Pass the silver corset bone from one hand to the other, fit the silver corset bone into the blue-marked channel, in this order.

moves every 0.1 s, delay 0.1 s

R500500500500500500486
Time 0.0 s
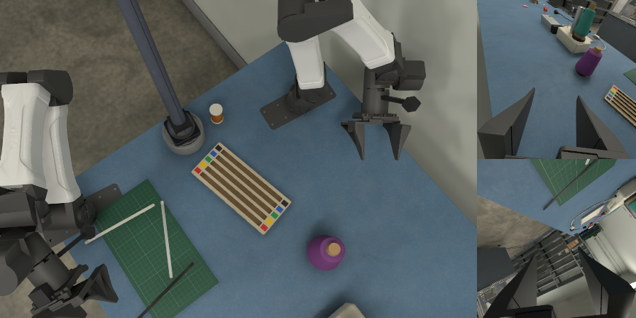C572 R434704237550551430586466537075 L579706315500546411400496498075

R503501502502500501500
R507502506505500503477
R512504511509501506500
R517504516513501510486
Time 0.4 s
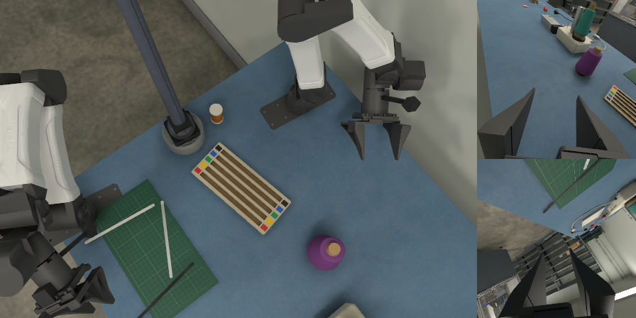C572 R435705238549556433587467536045 L579706315500546411400496498075

R520505519515501512500
R521506520516502512485
R521508520516502512500
R521508520516502512500
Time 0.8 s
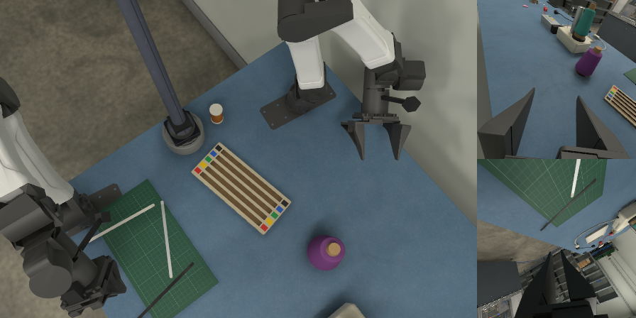C572 R443707246539574445592473529016 L579706315500546411400496498075

R521508519516502512500
R521509519516502513500
R521509520516501513500
R522509520516501512500
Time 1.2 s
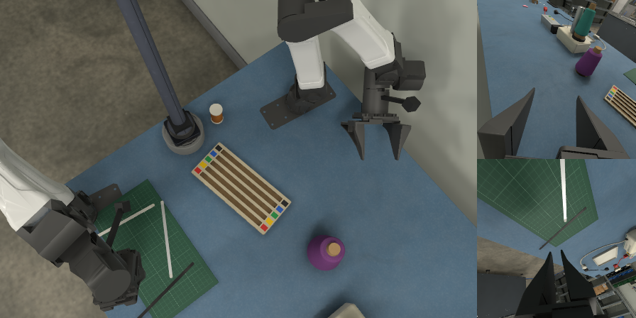C572 R451710253525589462596483522016 L579706315500546411400496498075

R522510518516502512500
R521513516516502512500
R517516512515501511500
R510518506514501510500
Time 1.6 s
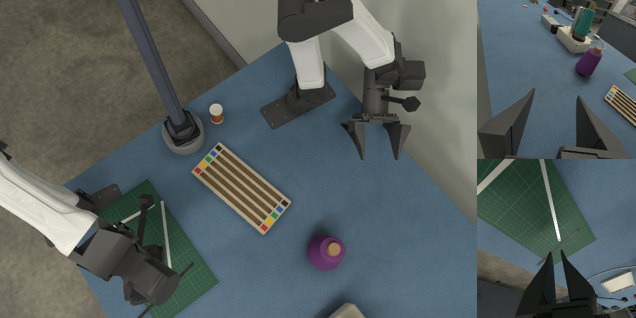C572 R458715260510598481598494518016 L579706315500546411400496498075

R505517501510501507500
R503516499506500504500
R501511499
R501507499
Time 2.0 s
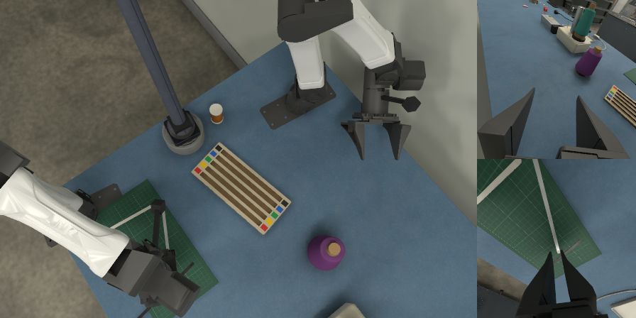C572 R460721260501600492598500517016 L579706315500546411400496498075

hold
hold
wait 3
R499505499502500501500
R499508498
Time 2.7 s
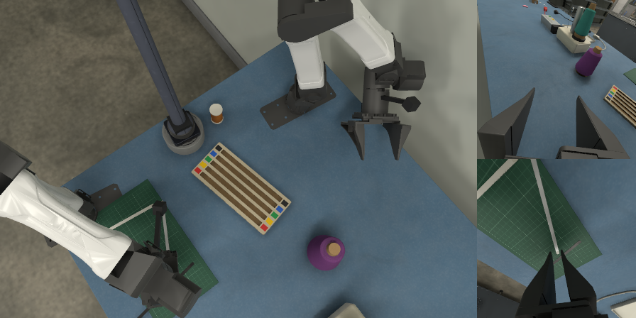C572 R461721260502600492598500517016 L579706315500546411400496498075

R499511496
R499512494501499501500
R500514494
R500516496502500501500
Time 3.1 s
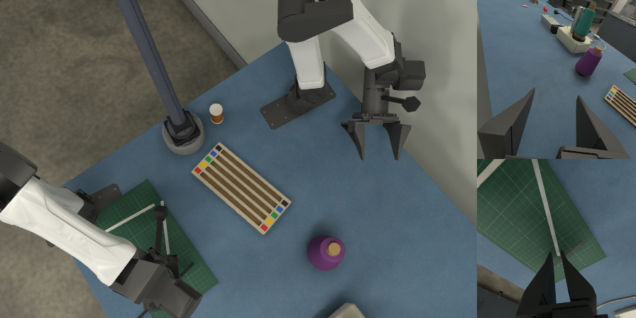C572 R460725258500600494598501518016 L579706315500546411400496498075

R500515499
R499512499
R499510500
R499509500
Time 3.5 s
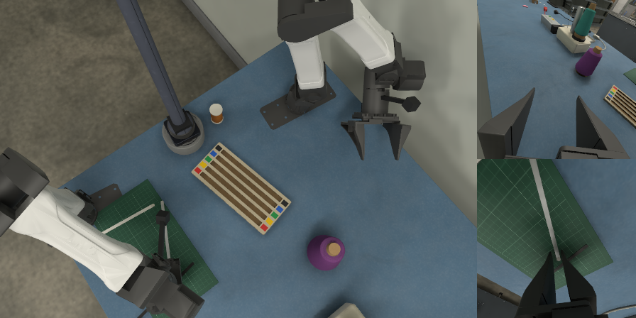C572 R460730257500600495598501517016 L579706315500546411400496498075

hold
R499506501500499500483
hold
R499506500
R501506500501501500500
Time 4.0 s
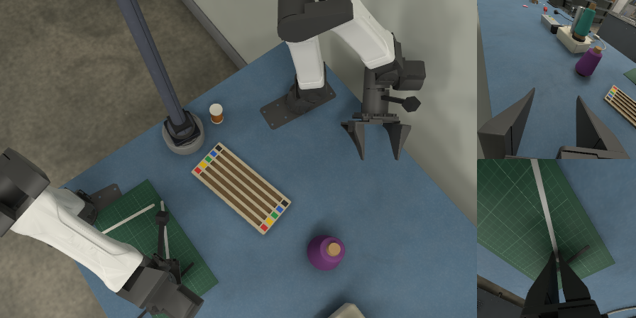C572 R460730257500600494598501519006 L579706315500546411400496498075

hold
hold
R501499500501500499500 L499500496500503497460
R502492500501500497500 L497500492499505494460
R505484500502500492500 L495500487499509489460
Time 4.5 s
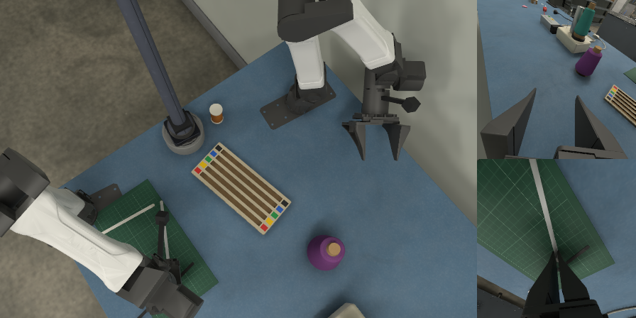C572 R460730257500600495598501518006 L579706314499545411400498500060

R508478498502500486500 L493500483498512486475
R511476497502501483500 L491499480498514485500
R513477497502501482500 L491499480497514485500
R514479499502500483500 L489498480496514484500
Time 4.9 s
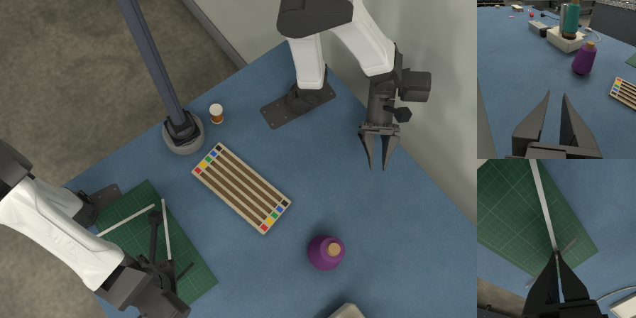C572 R463723257516599498597484517006 L576705308493544410402515515024

R514481500503500483500 L489498480496514484500
R516482500503500483500 L487497480495514484500
R517483500503500483500 L485497480494514485500
R518483500503500483500 L483495481493514485500
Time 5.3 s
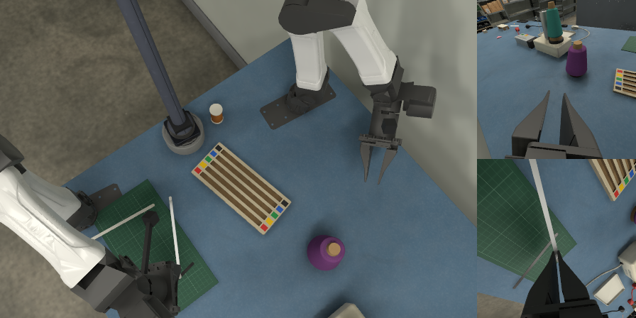C572 R469716256537593501592463515006 L572704300485541410412535530024

R518484499503500483500 L480494482493514485500
R518484499503500483500 L478493481493514486500
R518484499502500483500 L477493481492514486500
R519484500503501483500 L476494482491514486500
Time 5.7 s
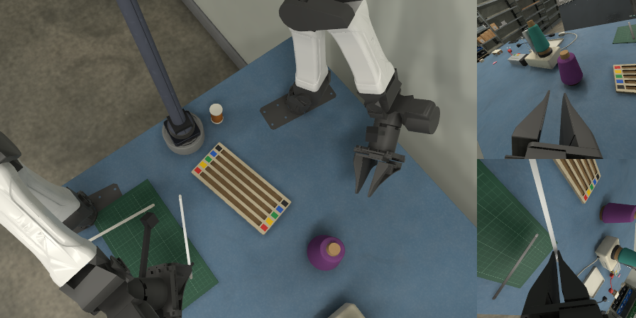C572 R476710256556583504582444514006 L564701293476536410427554541024

R519484500503501482500 L475495483491514487500
R519483500503501482500 L473495485491514487500
R519483500503500483500 L471494487490514487500
R519483499503500483500 L470492489489514488500
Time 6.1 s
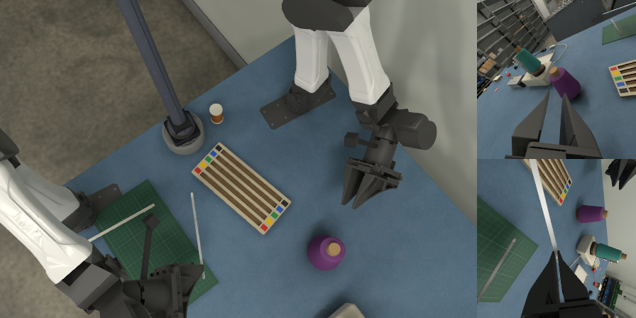C572 R483704256573568506567427511006 L555699287465530411445571545024

R519484499503500483500 L469492490489514489500
R519485499503501483500 L469491491488514489500
R519485499503501483500 L468491493488514489500
R518485499504501483500 L467490495487514490500
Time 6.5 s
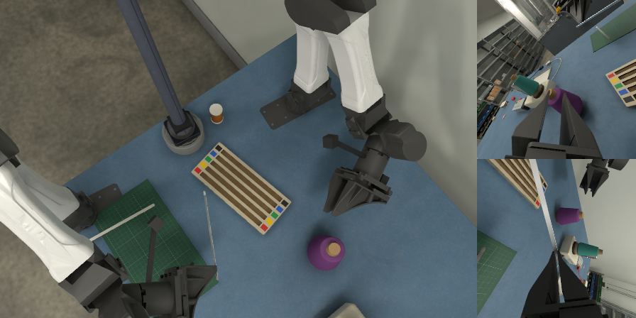C572 R490698255586550507550414508006 L544695283454522414465584541024

R518485500504500483500 L465490496487514491500
R518486501504499483500 L464489497486514491500
R517486502503499483500 L464489498486514492500
R518486502503500483500 L463489501486514492500
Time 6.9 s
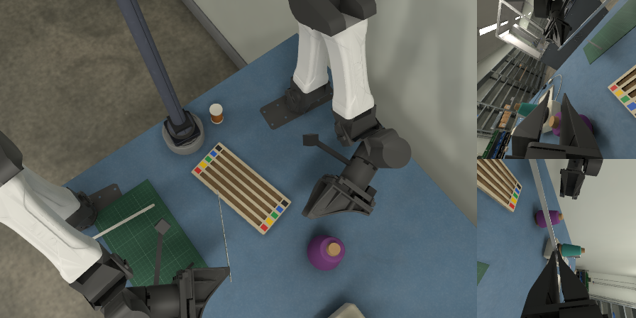C572 R497692254595530508529404504006 L531690281441514420481593530024

R518485502503500484500 L463489503486514492500
R516486502503499485500 L463489506485514493500
R513489502503499487500 L464488507485514494500
R510492501502500490500 L467489509485513495500
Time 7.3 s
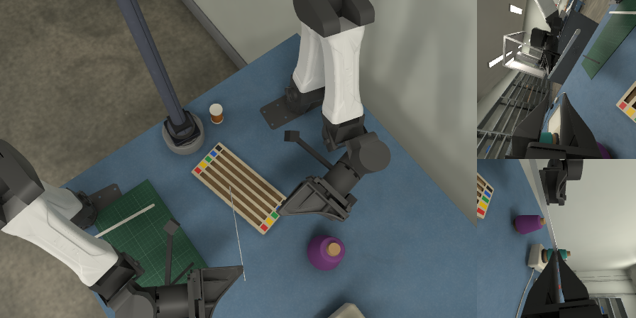C572 R503687255599509509509400501006 L517686282429506430494599515024

R507495502502500494500 L472490510487511496500
L479493509490508497500
R501500501501499499500 L485496508494506498500
L491499506497504499500
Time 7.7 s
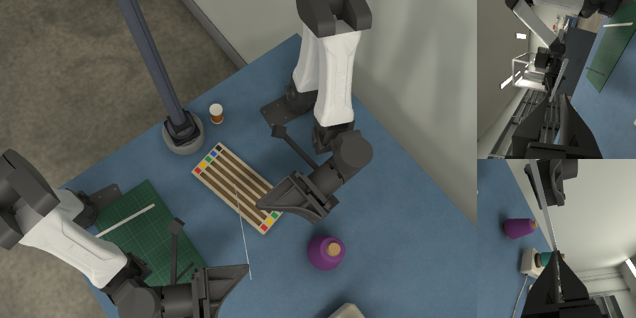C572 R506684255600501509501400500006 L508683285420500439499600500024

hold
hold
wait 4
L497501499
L495501495
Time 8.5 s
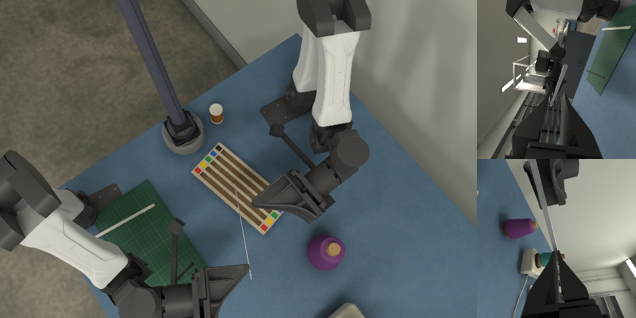C572 R506685255600501509501400500006 L506682286419499441500600499024

L492502490
L490501486499500501500
L489500486
L489499489
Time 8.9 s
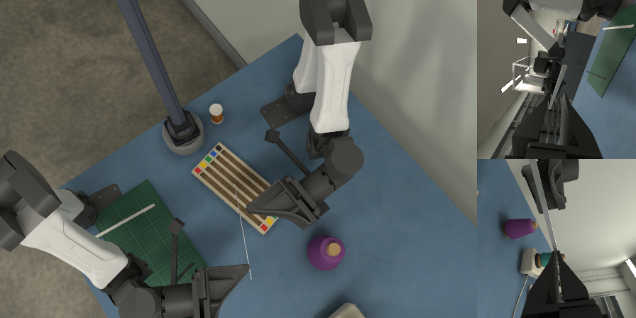C572 R506685255600501509501400500006 L503683283419499441499600499024

L491498492
L493499494
hold
hold
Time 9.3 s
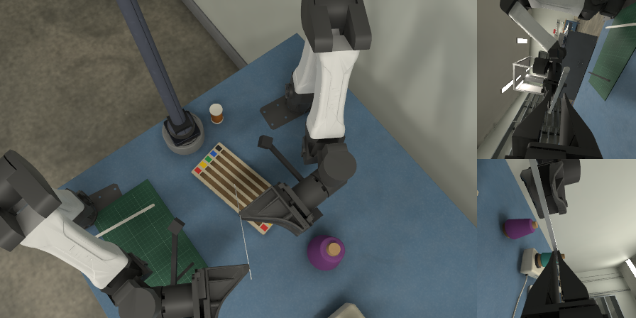C572 R506685255600501509501400500006 L500683280419498441499600499024

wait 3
L500499499499500500476
hold
L499499499
hold
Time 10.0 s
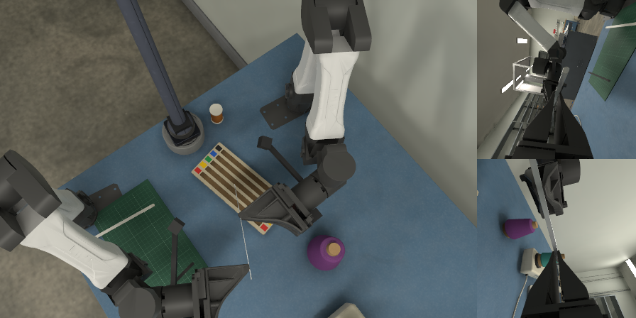C572 R506685255600501509501400500006 L500683280419498441499600498006

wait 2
R500501501500500500528
hold
R500501500
hold
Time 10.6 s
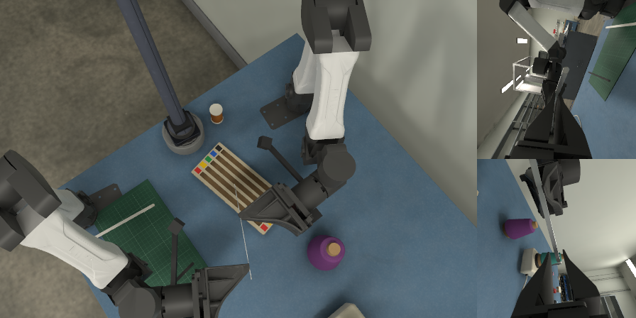C572 R506685255600501509501400500033 L500683280419498441499600498006

R495501502
R485501502
R470498502 L501500498499500498500
R455493498 L503501498497499495500
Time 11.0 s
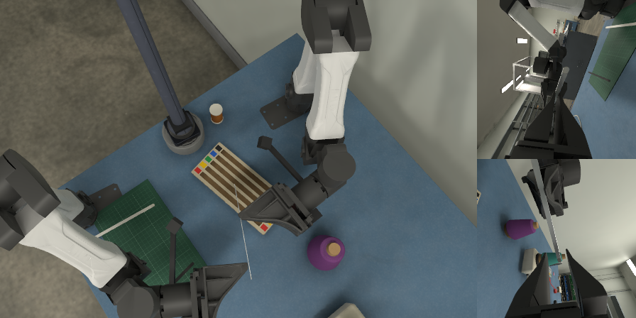C572 R504685255600502509502400499034 L500683280419498441499600498006

R450490496 L505502499494500490500
R452492496 L509503500491500485500
R461495497 L510504500489500481500
R470496498 L508506503488500480500
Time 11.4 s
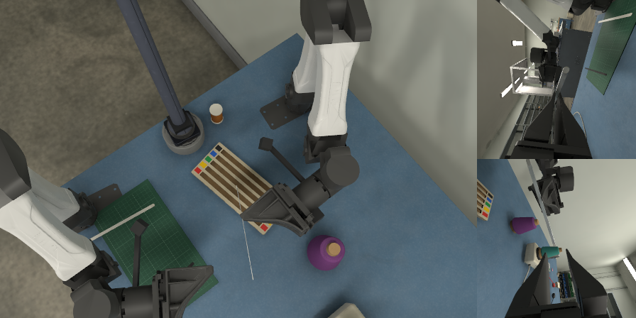C572 R487682254600501509501400500034 L502685280419504441510599493006

R481497499 L506508505489502480500
R490498500 L504510505489503480500
L503510505490504480500
L503509505490504480500
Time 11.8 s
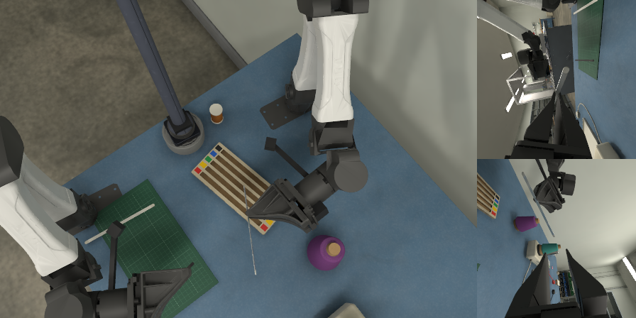C572 R479681253600501509501400500034 L504688281420517442534592479006

L502508506490506480500
L502508507490507481500
L502508507491508481500
L502508507491509481500
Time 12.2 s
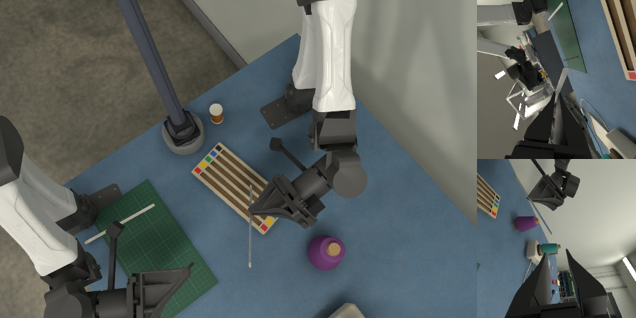C572 R479681253600501509501400500034 L505693284422530445554577466006

L501508506491510481500
L501508506491511482500
L501507507491511482500
L501506507492512482500
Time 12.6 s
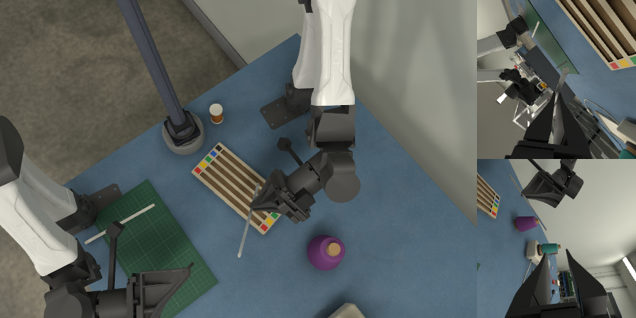C572 R479681253600501509501400500034 L506697287425543450565558451006

L500507506492513483500
L500507505493514484500
L500508505493515484500
L501508505493515484500
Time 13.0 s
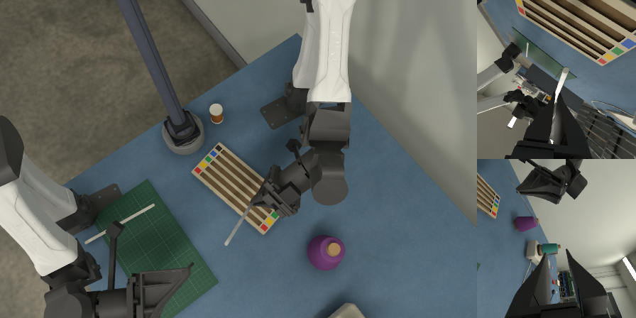C572 R479681253600501509501400500034 L506699289428555458566538436006

L501508506493516485500
L501508506494516486500
L501508506495517486500
L501507506495517486500
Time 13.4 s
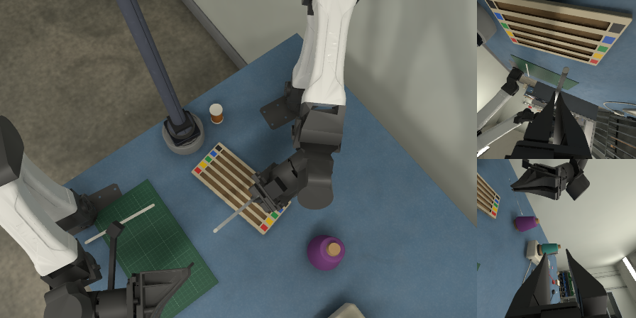C572 R479681253600501509501400500034 L506703292432565467557520420006

L501506505495518487500
L501506505495518488500
L501507505495519489500
L500508506495519489500
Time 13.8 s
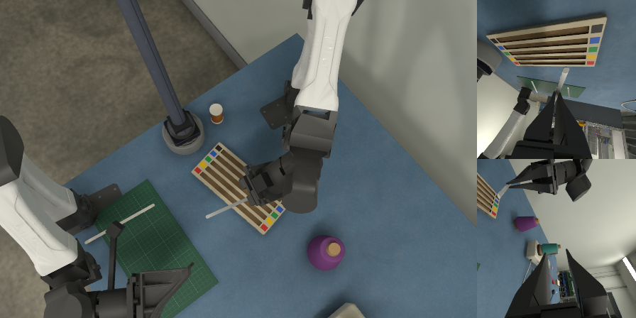C572 R479681253600501509501400500034 L507706294437575478540506409006

L500508506496520489500
L501508505496520490500
L501507505497521491500
L501507505497521491500
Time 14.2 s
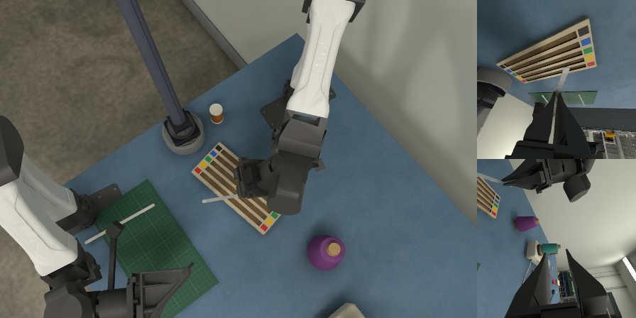C572 R479681253600501509501400500034 L507709296444582489516497401006

L500507506498521492500
L501507505498521493500
L501507505498521493500
L501507504498522494500
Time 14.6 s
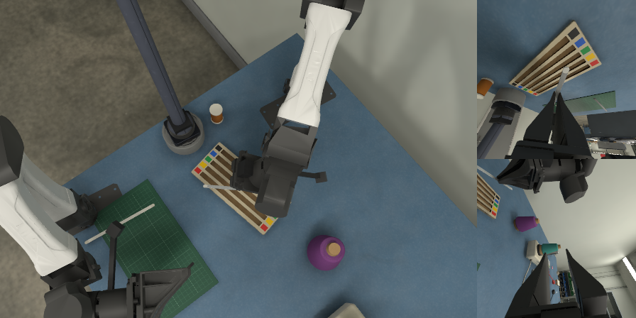C572 R479681253600501509501400500034 L507712299451587501488494401006

L500507505499522494500
L501507504500522495500
L500507504500522495500
L500507504500523496500
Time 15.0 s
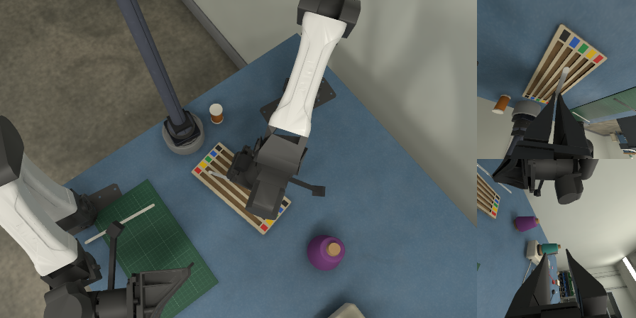C572 R479681253600501509501400500034 L508714301459591512461495408006

L500509505500520497500
L501512505500516498500
L501516505500511498500
L501520505
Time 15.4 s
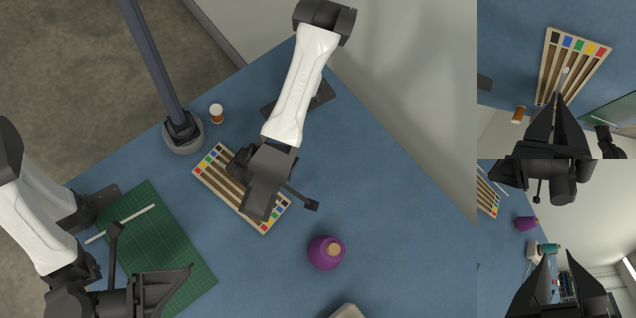C572 R479681253600501509501400500034 L508718302467592521439496421006

L501518503
hold
L500504501
hold
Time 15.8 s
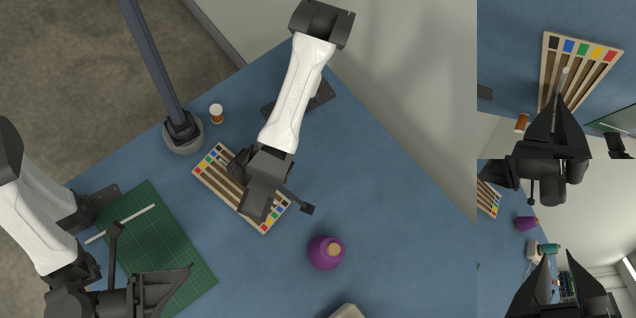C572 R479681253600501509501400500034 L508723303469592523435497424006

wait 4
L500503501501501501500
L499504502502501502500
L498506503502501503500
L498507503502500503500
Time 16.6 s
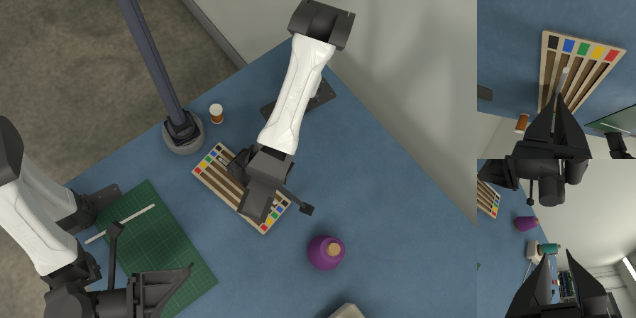C572 R479681253600501509501400500034 L508724304469592524435498424006

L499509503502500502500
L499509502
L500507500
hold
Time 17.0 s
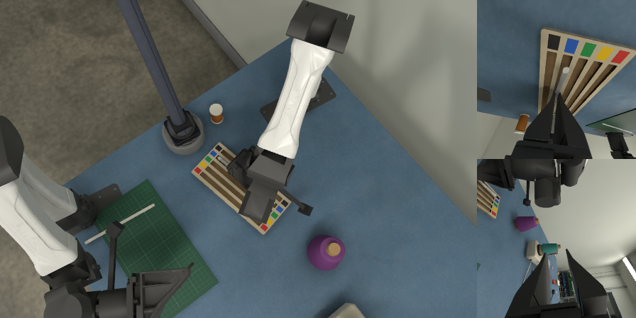C572 R479681253600501509501400500034 L507727305466591526435497424006

L500502500
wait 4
L499502500501500501510
L499502500501500501507
L500501500
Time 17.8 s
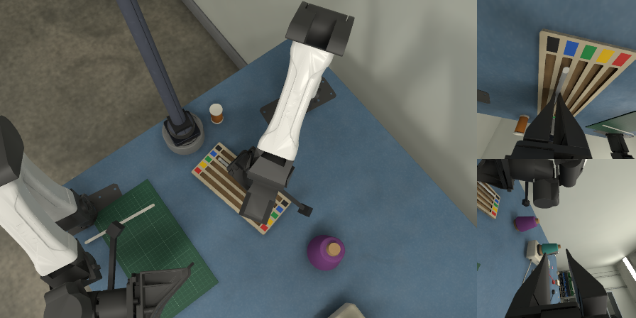C572 R479681253600501509501400500034 L507727305466590526435498424008

L500500500500500500500
L501495499
L504485497
L511472492499497499540
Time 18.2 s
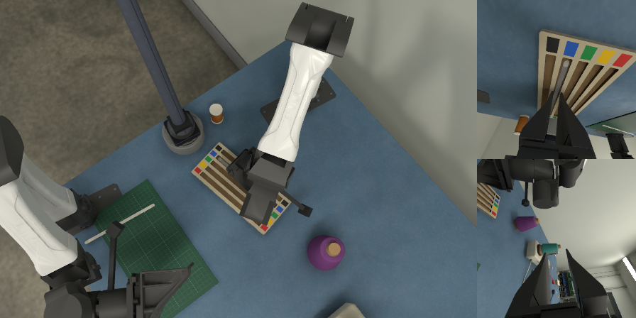C572 R479681253600501509501400500034 L508727305466590527435498424013

L523461487499490498540
L532459484499486497540
L536464486499485497528
L532473489499487497500
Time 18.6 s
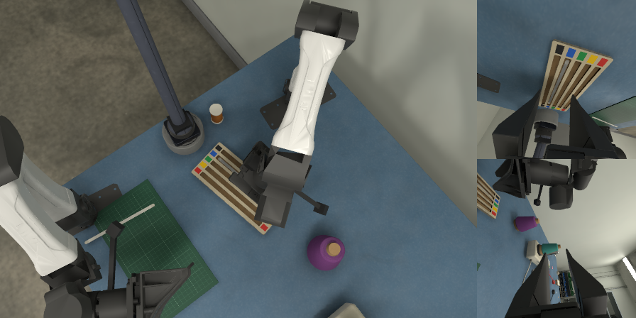C572 R479681253600501509501400500034 L515715301466591523443499418064

L526481492500490498500
L517487494500494499500
hold
hold
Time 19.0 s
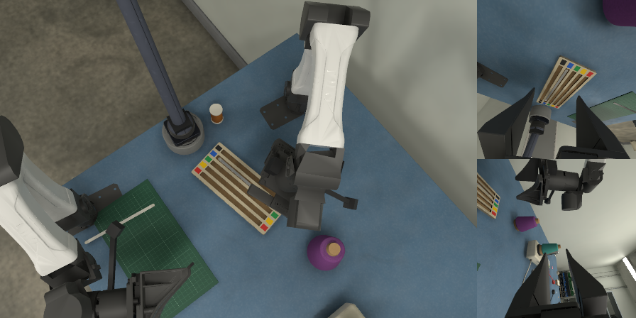C572 R479681253600501509501400500034 L525708297465592518454500411075

hold
hold
hold
hold
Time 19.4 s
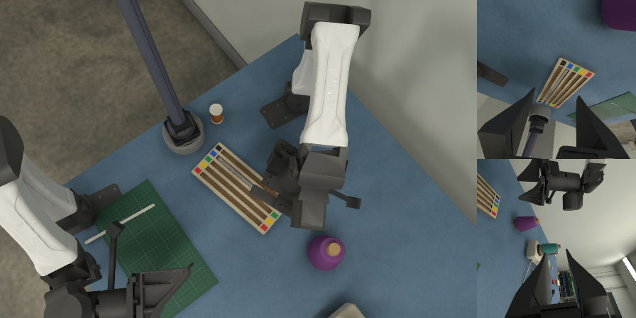C572 R479681253600501509501400500034 L525707297465592518454500411075

hold
hold
hold
hold
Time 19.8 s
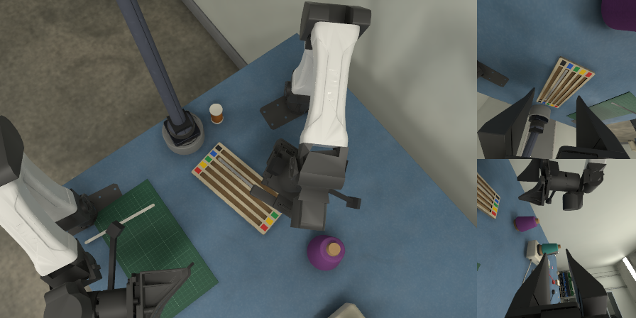C572 R479681253600501509501400500034 L525707297465592518454500411075

done
